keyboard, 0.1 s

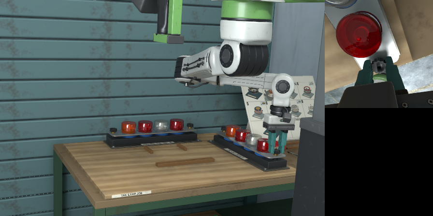R 414 432 1512, 0 100 0, 98 0 19, 26. Base. Camera 511, 1 20 98, 100 -5 0

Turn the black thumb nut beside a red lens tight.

> e12 x11
